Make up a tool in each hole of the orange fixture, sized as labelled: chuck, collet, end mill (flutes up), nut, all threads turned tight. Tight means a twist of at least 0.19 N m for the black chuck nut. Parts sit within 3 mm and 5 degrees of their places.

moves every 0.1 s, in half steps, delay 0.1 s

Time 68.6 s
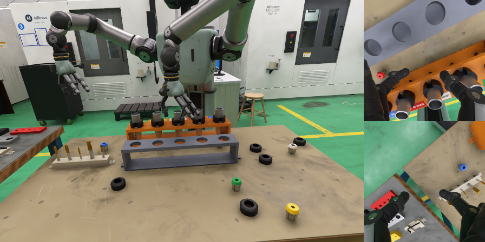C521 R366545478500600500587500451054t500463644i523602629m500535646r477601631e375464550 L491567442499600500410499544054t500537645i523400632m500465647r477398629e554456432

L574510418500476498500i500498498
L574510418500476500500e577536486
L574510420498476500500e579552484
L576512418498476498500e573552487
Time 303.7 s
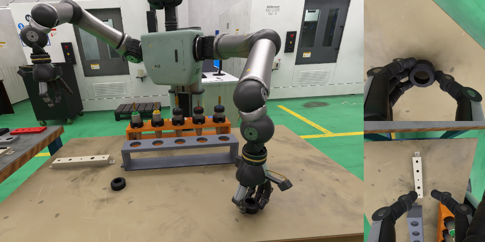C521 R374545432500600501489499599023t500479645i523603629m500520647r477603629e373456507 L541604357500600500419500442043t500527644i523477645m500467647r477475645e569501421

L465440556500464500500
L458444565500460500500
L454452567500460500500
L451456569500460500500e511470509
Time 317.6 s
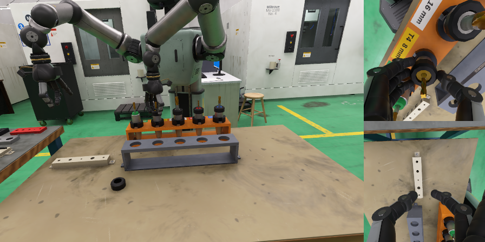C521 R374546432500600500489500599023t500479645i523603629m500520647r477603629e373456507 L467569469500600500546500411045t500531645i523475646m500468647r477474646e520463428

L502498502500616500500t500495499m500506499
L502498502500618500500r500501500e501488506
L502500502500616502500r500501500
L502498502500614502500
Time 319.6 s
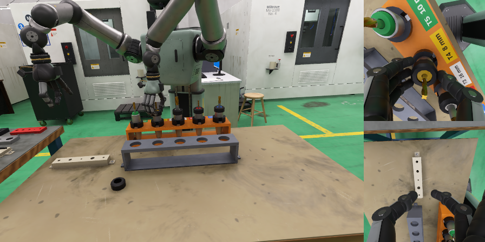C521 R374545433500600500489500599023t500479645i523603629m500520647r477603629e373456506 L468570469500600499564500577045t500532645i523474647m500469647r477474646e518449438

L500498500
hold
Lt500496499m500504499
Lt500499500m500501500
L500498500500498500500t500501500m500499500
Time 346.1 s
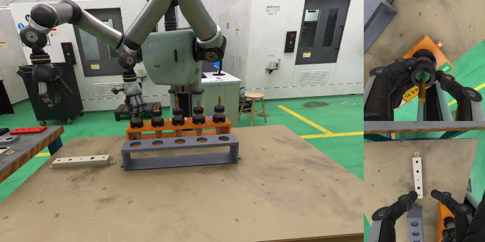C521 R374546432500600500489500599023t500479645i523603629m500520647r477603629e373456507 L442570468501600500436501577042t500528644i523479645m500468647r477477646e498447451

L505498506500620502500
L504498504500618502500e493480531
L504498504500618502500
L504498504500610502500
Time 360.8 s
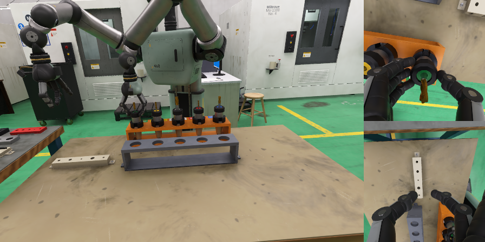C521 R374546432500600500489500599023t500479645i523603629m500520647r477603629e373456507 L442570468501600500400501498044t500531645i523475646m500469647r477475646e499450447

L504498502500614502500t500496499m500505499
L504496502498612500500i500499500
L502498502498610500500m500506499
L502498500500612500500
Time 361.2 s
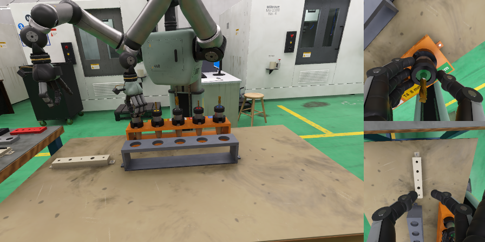C521 R374546433500600500489500599023t500479645i523603629m500520647r477603629e373456507 L443570468500600500425500566045t500531645i523474646m500468647r477475646e498445453

L502498500500612502500t500495499m500507499
L500498500500614502500i500501500e499496508
L500498500498612500500
L500498500498602500500
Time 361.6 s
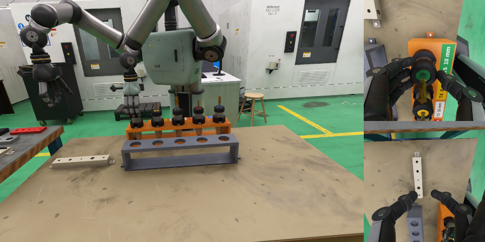C521 R374545433500600500489500599023t500479645i523603629m500520647r477603629e373456506 L443570468500600500511500599045t500531645i523474646m500468647r477474646e498443457

L500498502500564502500
L500498502500522502500
L502498500500504500500
hold
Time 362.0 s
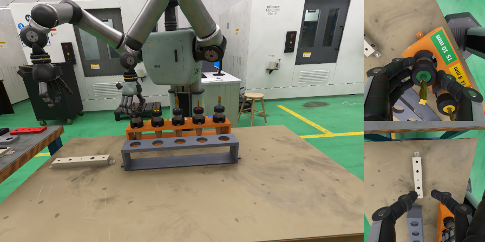C521 R374545433500600500489500599023t500479645i523603629m500520647r477603629e373456506 L443570468500600500557501582045t500531645i523475646m500469647r477474646e497441460

hold
Lt500496499m500505499
L502498500500498500500t500499500m500502500
L502498500500494500500t500501500m500499500
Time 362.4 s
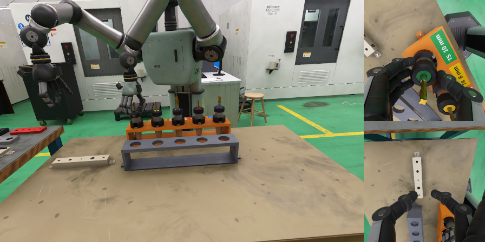C521 R374545433500600500489500599023t500479645i523603629m500520647r477603629e373456506 L443570468500600500557500582045t500531645i523475646m500469647r477474646e497441460

L502498502500484500500i500499500r500499500
L502498502500448500500i500498500m500499500r500498500
L502500502502410500500t500501500m500498500r500498500
L504500500502394502500t500503500i500496500m500497500r500496500e507518469
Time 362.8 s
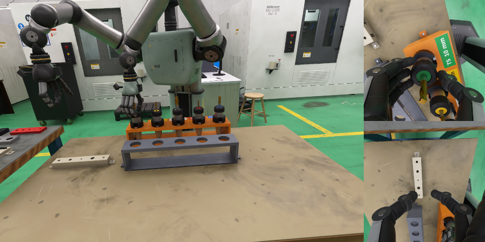C521 R374545433500600500489500599023t500479645i523603629m500520647r477603629e373456506 L443570468500600500540500592048t500533645i523474646m500467647r477474646e497442458

L504500500500392500500t500507500i500491501m500493500r500492501
L504498502500392500500t500506500i500491500r500491501
L502498502500390500500i500493500m500497500
L504500502500392500500m500501500
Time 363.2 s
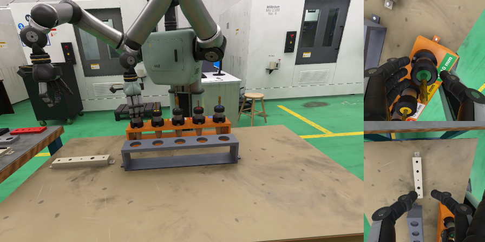C521 R374546433500600500489500599023t500479645i523603629m500520647r477603629e373456506 L443570468500600500452500588059t500538645i523465647m500461647r477465647e499446452

L504500502502392500500r500498500e502522478
L504498502502392500500
L502498502500392498500
L502500502500390498500
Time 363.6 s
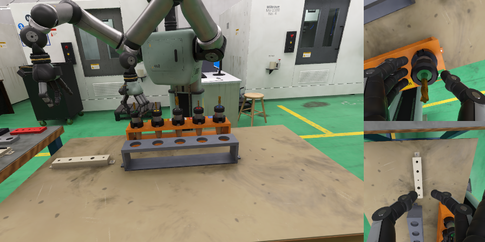C521 R374546433500600500489500599023t500479645i523603629m500520647r477603629e373456507 L443570468500600500403500525059t500539645i523463646m500462647r477463647e500451446

L502500502500390500500e502526478
L502500500500392500500
L504498502500392500500
L502498502500392500500e502524482
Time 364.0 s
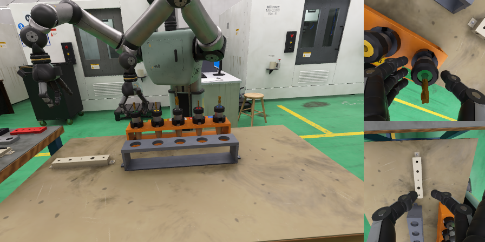C521 R374546433500600500489500599023t500479645i523603629m500520647r477603629e373456507 L443570468500600500416500445059t500539645i523463646m500462647r477463647e501456441

L502500500500392500500
L502500502502392500500
L504498502502392500500e502524484
L504498500500392500500
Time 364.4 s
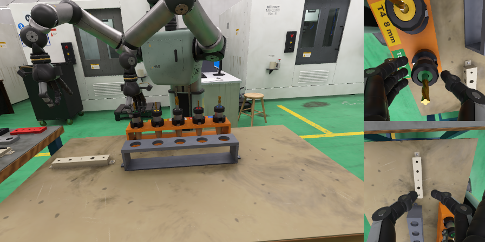C521 R374545433500600500489500599023t500479645i523603629m500520647r477603629e373456507 L442570468500600501483501401059t500539645i523463646m500462647r477463647e502462437

L502500500500392498500
L502500502500392498500e499524488
L504500502500400500500
L502498502500436500500
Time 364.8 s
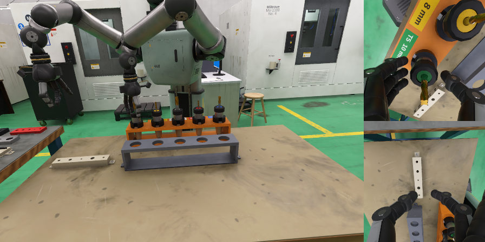C521 R374546433500600500489500599023t500479645i523603629m500520647r477603629e373456507 L442570468500600500560500420059t500539645i523463646m500462647r477463647e502467434

L502498502500478500500
L502498502
hold
Lt500498500i500502500m500502499r500502500
Lt500495500i500505500m500506499r500505500
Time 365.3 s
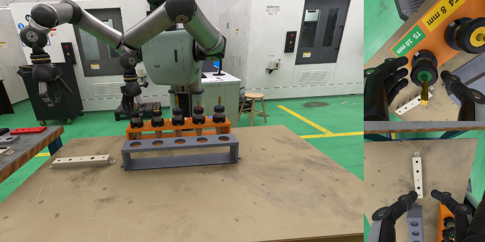C521 R374545433500600500489500599023t500479645i523603629m500520647r477603629e373456507 L442570468500600500574500433059t500539645i523463646m500462647r477463647e502469433

Lt500491500i500508500m500509500r500509500
Lt500489500i500510500m500510500r500511500
L504498500t500498500i500499500m500499500r500500499
L504498500500502500500t500495498i500500499m500502499r500500499
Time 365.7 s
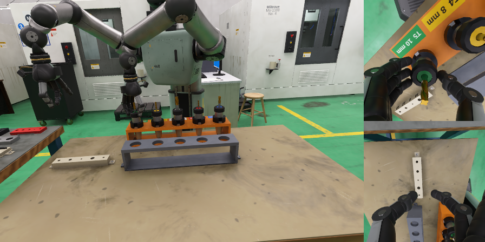C521 R374545433500600500489500599023t500479645i523603629m500520647r477603629e373456507 L442570468500600500574500433046t500532645i523471647m500468647r477472647e502469433

L504500500t500486496i500504499m500508498r500504499
L504500500500506500500t500478493i500511498m500514497r500510498
L504498500500516500500m500515497
L502498500500554502500t500478493i500510498m500521496r500510498
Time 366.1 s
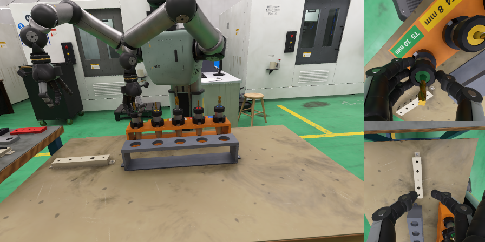C521 R374546432500600500489500599023t500479645i523603629m500520647r477603629e373456507 L443570467500600500571500430044t500528644i523476645m500467646r477475645e502469432

L500498500500596502500t500478492m500522495r500510498e499476512
L500498500498614500500m500523495
L500498502498618500500
L500496502500618500500m500522495e494474519
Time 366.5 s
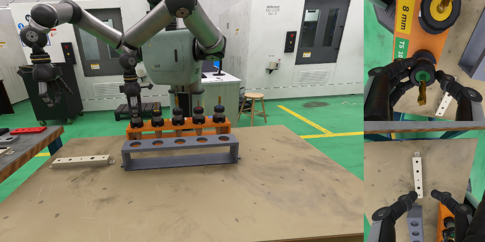C521 R374545433500600500489500599023t500479645i523603629m500520647r477603629e373456507 L443570467500600500509500400044t500528644i523478645m500467647r477477645e502465435

L500496504500616500500
L500496504498616502500
L501496506498618502500e494474523
L501496506498618502500
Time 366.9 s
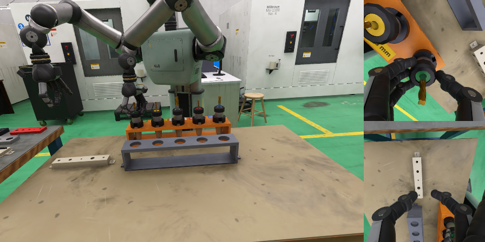C521 R374546432500600500489500599023t500479645i523603629m500520647r477603629e373456507 L442570467500600500429501430044t500529644i523478645m500467647r477477645e501459439

L501496506500618500500
L503496506500616500500e494474525
L503496506498612502500
L503496506498584502500
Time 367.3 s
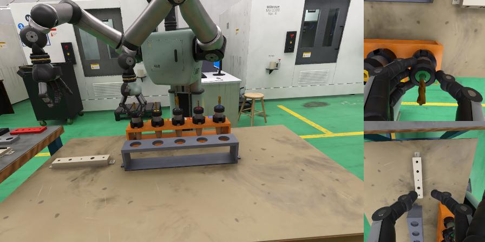C521 R374546432500600500489500599023t500479645i523603629m500520647r477603629e373456507 L442571467501600500400501500044t500529644i523478645m500467647r477477645e499453444

L503496506500556502500
L502496504500544502500
L504496504500542502500e501488510
L504496504500542502500
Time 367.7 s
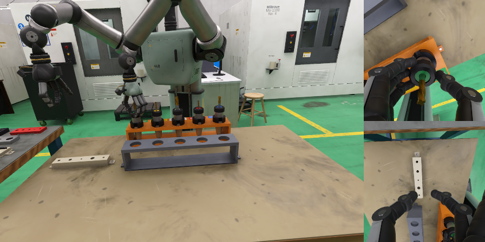C521 R374546432500600500489500599023t500479645i523603629m500520647r477603629e373456507 L442571468501600499415501552044t500528644i523478645m500467647r477477645e499450447

L502496504500540502500t500480494i500505499m500520496r500506499
L504496504500540500500t500477493i500507498m500522495r500508498
L504496504500542500500
L502496504500542502500
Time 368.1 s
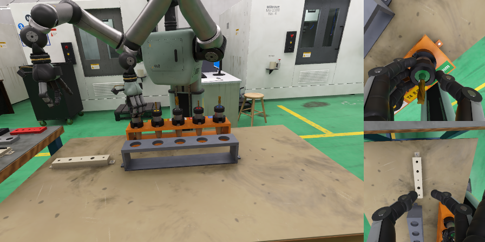C521 R374545432500600500489500599023t500479645i523603629m500520647r477603629e373456507 L442571468501600499435501576043t500528644i523477646m500467647r477478646e498448450

L502496502500542502500r500507498
L502496502500542500500
L502496502500540500500
L502496502500530502500e499492510
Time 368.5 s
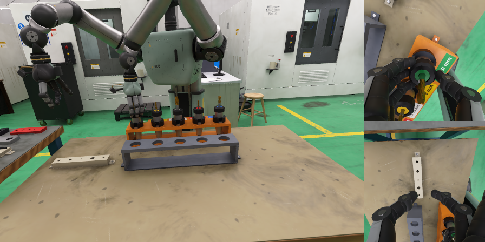C521 R374545433500600500489500599023t500479645i523603629m500520647r477603629e373456507 L443570468501600499461501592043t500527644i523476646m500467647r477479645e498447452

L500496502500520502500t500480493i500510497r500505498
L502498502500494500500
hold
hold
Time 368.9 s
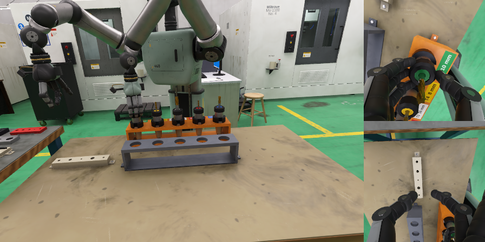C521 R374545433500600500489500599023t500479645i523603629m500520647r477603629e373456506 L443571468500600499466501594043t500527644i523476646m500467647r477478645e498445453

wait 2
Lt500488497i500506499m500514498r500503499
L502498502500500500500t500498500i500501500m500502500r500501500
Lt500501500i500499500m500499500r500499500
hold
Lt500501500i500499500r500499500
Lm500499500r500499500
Lt500504500i500496500m500496500r500496500
L502496500t500509500i500490500m500492499r500487500
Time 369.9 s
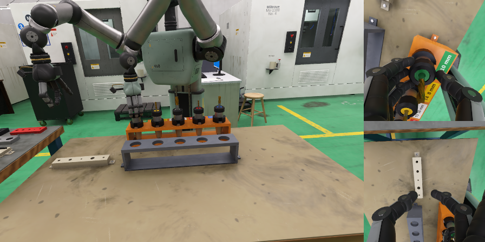C521 R374546433500600500489500599023t500479645i523603629m500520647r477603629e373456506 L443570468500600499467501594047t500530645i523474646m500465647r477476646e498446453

L502478500t500512500i500486500m500491499r500482500
L502456502t500512500i500487500m500490499r500484500
L504432502t500512500i500488501m500490500r500487501
L504416500t500512500i500489500m500489500r500489500
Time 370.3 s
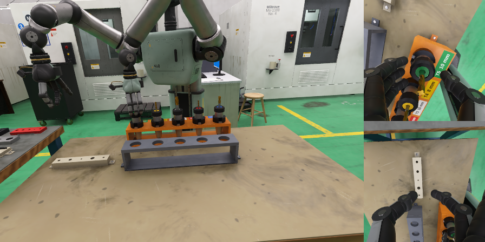C521 R374546432500600500489500599023t500479645i523603629m500520647r477603629e373456506 L442566468500600499467501594067t500540645i523461646m500455646r477460646e501443454

L509412491t500512500i500489500m500490500r500490500
L516414478i500493500m500494500
L526424461m500498500
L533432448m500501500
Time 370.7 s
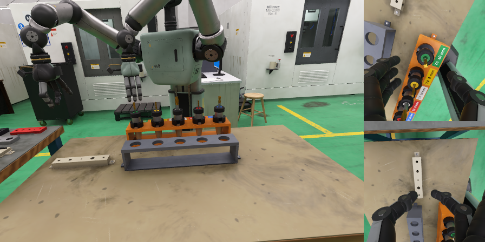C521 R374545433500600500489500599023t500479645i523603629m500520647r477603629e373456506 L444547466500600499466501594091t500552645i523448647m500444647r477448646e512435457

L537442444m500502500
L537448446m500503500
L530464457
L521480470m500502500
